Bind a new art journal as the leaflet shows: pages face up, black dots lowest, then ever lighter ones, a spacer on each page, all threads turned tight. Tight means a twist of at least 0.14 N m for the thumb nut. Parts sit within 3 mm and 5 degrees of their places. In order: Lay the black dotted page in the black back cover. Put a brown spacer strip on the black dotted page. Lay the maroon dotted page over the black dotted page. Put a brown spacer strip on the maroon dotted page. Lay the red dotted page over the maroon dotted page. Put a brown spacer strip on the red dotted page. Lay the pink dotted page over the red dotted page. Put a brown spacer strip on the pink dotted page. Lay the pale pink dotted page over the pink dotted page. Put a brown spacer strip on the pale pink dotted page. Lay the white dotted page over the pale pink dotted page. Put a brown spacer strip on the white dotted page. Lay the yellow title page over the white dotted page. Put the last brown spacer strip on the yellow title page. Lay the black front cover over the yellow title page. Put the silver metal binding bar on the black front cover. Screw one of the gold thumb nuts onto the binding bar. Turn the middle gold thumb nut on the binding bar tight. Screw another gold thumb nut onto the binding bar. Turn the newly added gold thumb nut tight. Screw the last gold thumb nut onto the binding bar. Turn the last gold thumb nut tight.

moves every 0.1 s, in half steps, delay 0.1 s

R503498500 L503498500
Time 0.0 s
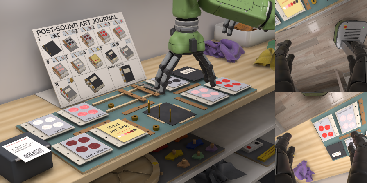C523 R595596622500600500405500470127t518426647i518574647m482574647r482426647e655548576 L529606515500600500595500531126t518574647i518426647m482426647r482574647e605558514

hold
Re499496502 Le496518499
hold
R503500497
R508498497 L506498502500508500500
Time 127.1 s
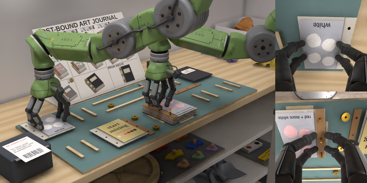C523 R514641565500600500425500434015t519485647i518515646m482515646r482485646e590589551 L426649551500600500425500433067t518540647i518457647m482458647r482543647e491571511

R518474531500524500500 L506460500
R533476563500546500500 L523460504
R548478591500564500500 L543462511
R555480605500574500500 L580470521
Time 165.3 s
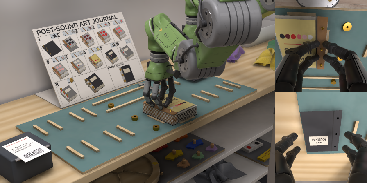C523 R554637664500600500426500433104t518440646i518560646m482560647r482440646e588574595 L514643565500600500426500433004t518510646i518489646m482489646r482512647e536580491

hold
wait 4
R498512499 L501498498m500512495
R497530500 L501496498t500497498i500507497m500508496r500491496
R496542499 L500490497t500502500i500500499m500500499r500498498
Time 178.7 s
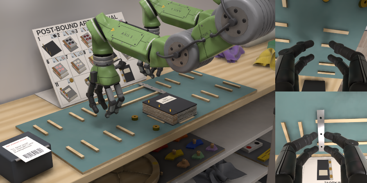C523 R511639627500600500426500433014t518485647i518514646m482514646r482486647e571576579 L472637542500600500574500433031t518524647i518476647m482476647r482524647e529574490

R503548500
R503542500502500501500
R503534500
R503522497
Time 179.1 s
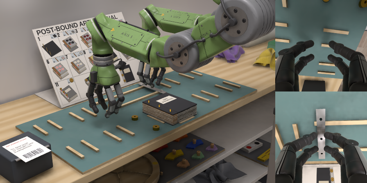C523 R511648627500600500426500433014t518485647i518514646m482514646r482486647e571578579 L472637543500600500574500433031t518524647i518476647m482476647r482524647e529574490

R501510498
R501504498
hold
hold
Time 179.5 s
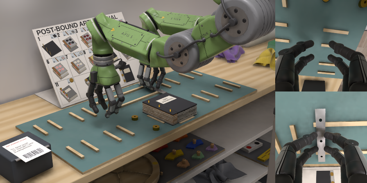C523 R511650627500600500426500433013t518485647i518514646m482514646r482486647e571578579 L472637542500600500574500433031t518524647i518476647m482476647r482524647e529574490

Rm500501501
Ri500501501
Rt500501500
Rt500502499i500499500m500498499r500502499
Rt500506498i500492497m500492497r500507498
R504500498i500490496m500490496r500508497
R504492498
R504486498t500504498r500507497
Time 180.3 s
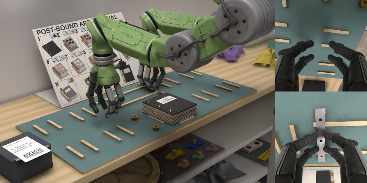C523 R510650627500600500426500433007t518489646i518511645m482512646r482488646e571578579 L472637542500600500574500433031t518524647i518476647m482476647r482524647e529574490

R500472500t500504498i500493497m500492497r500509496
R501462496t500505498i500491497m500491497r500511496
R506458481t500506498i500490496m500489496r500512495
R508460460
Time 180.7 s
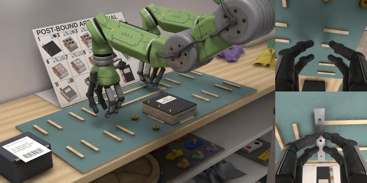C523 R511645627500600500426500433005t518490645i518511645m482511646r482487646e572578579 L472637543500600500574500433031t518524647i518476647m482476647r482524647e529574490

R513462424
R517462391
R521468374
R523474369
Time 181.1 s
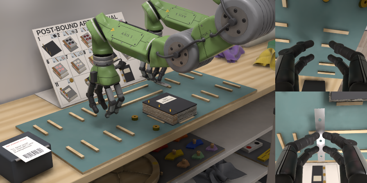C523 R513637613499600501425500433005t519490646i518511646m482511646r482487646e578582570 L472637543500600500574500433031t518524647i518476647m482476647r482524647e529574490

R523488369
R521502371
R521514371
R519518377
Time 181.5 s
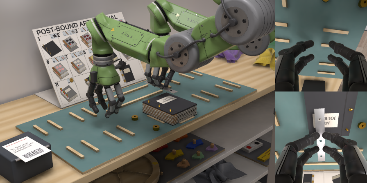C523 R517634586499600501425500433005t519490646i518510646m482511646r482488646e588587557 L472637542500600500574500433031t518524647i518476647m482476647r482524647e529574490

R517518404
R511514438
R506508471
hold
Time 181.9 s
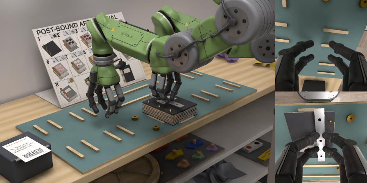C523 R520638566500600501425501433005t519490646i518510646m482510646r482488646e594590551 L472637542500600500574500433031t518524647i518476647m482476647r482524647e529574490

hold
hold
R490498497
R477500496
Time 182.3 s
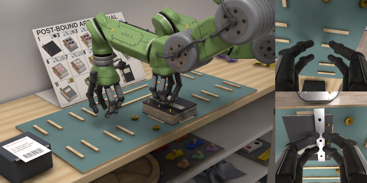C523 R520638565500600500426500433005t519490646i518510645m482510646r482488646e594590550 L472637543500600500574500433031t518524647i518476647m482476647r482524647e529574490

R474500496500502500500
R479500497
R489502498
R496502499
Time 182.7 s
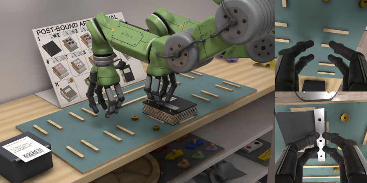C523 R515638565500600500425500434005t519490646i518510645m482510646r482488646e590589551 L472637542500600500574500433031t518524647i518476647m482476647r482524647e529574490

R500502500
R501502498
R503506500
R503508500
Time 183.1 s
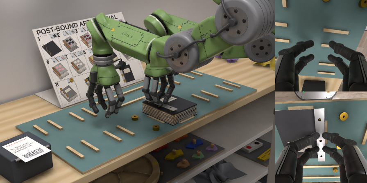C523 R514639565500600500425500434005t519490646i518510645m482510646r482488646e589589551 L472637542500600500574500433031t518524647i518476647m482476647r482524647e529574490

R503508500
R501508498
hold
R503502500
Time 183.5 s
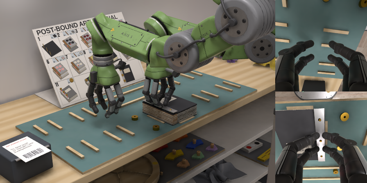C523 R514641565500600500425500434005t519490646i518510645m482510646r482488646e589590551 L472637542500600500574500433031t518524647i518476647m482476647r482524647e529574490

hold
R503500500
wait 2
Rt500505498i500492496m500492496r500510496
R501496498t500501499i500497498m500497498r500504498
R503492500t500496500i500504500m500503500r500498500
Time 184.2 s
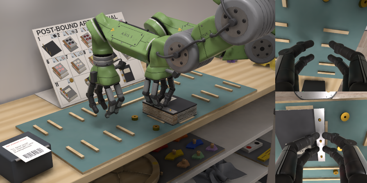C523 R514642565500600500425500434004t519490646i518510645m482510646r482488646e589590551 L472637542500600500574500433031t518524647i518476647m482476647r482524647e529574490

R502486501500498500500t500494501i500506501m500506501r500496501
R502480507500488500500i500507502m500507501r500495501
R501476514500474500500i500504501m500504501r500497501
R502478528500448500500
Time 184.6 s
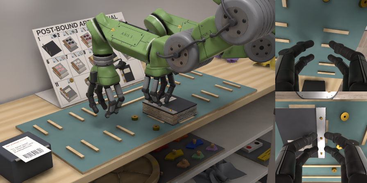C523 R514638565500600500429500430015t519485646i518515646m482515646r482485646e589589551 L472637542500600500574500433031t518524647i518476647m482476647r482524647e529574490

R502482544500424500500
R504486551500414500500
R503486552500410500500
R501488551500410500500
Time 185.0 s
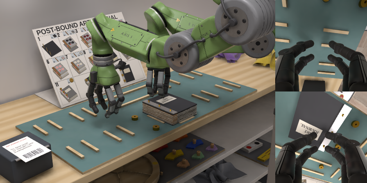C523 R514635574500600500474500403017t519484647i518516646m482516646r482484647e588586553 L472637542500600500574500433031t518524647i518476647m482476647r482524647e529574490

R502488549502410501500
R502490549502410501500
R502492549503410500500 L503498500
R502494549503410500500 L512496508
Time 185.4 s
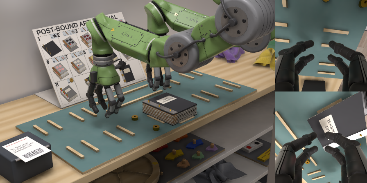C523 R514633585500600500537500407017t519484647i518516646m482516646r482484647e586583557 L472637542500600500574500433031t518524647i518476647m482476647r482524647e529574490

R502496549500410500500 L521492518
R502498549500410500500 L543490536
R503500552502410501500 L559490551
R503500552502412501500 L568496559
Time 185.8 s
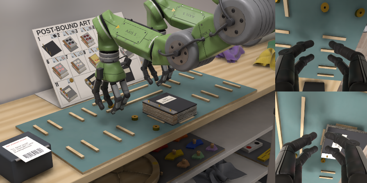C523 R514633595500600500586500448017t519484647i518516646m482516646r482484647e583580561 L478635548500600500574500433031t518524647i518476647m482476647r482524647e530573490

R502502549500412500500 L566502559500500500500
R502502549502410501500 L552508544
R502504549502410501500 L532508527
R501506548502410501500 L516504511
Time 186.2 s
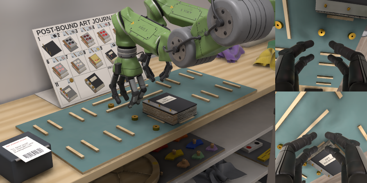C523 R515634606500600500600500510017t519484647i518516646m482516646r482484647e581576566 L490636558499600500574500433031t518524647i518476647m482476647r482524647e531573493

R501508548502410501500
R502508549502410501500
R504508548500414500500e485474527 Le499502502
R503506537500434500500e489476522 Le499504502
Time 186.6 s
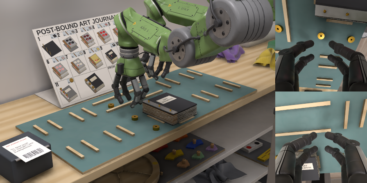C523 R515636617500600500574500567017t519484647i518516646m482516646r482484647e578573571 L491637559500600500574500433031t518524647i518476647m482476647r482524647e531573493

R502504523502458501500
R502502510502480501500
hold
hold
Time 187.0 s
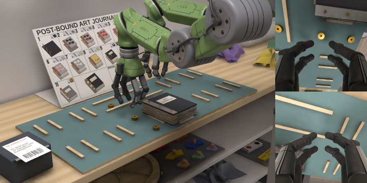C523 R515637621500600500553500585017t519484647i518516646m482516646r482484647e576570574 L491637559500600500574500433031t518524647i518476647m482476647r482524647e531573493

hold
hold
R501500498
hold
R501500496
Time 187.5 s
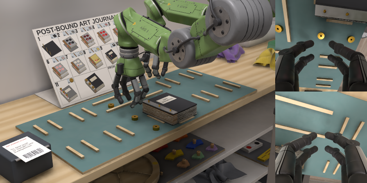C523 R515636621500600500553500585017t519484647i518516646m482516646r482484647e576570574 L491637559500600500574500433031t518524647i518476647m482476647r482524647e531573493

hold
hold
hold
Rt500494500i500506500m500506500r500494500 L500518500
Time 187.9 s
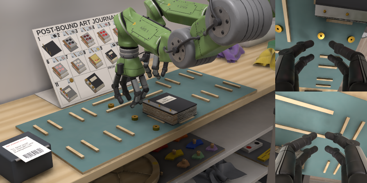C523 R515637621500600500553500585017t519484647i518516646m482516646r482484647e576570574 L491637559500600500574500433031t518524647i518476647m482476647r482524647e531573493

Rt500492500i500508500m500508500r500492500 L500536500
L500550500
L500552500
L503548500
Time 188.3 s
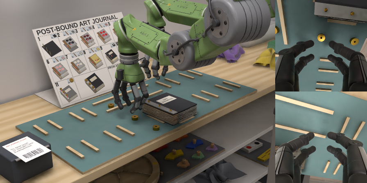C523 R515637621500600500553500585030t518477647i518522646m482522646r482478647e576570574 L491643560500600500574500433032t518524647i518476647m482476647r482524647e531575494

L501538498
L501522498
L501512498
hold
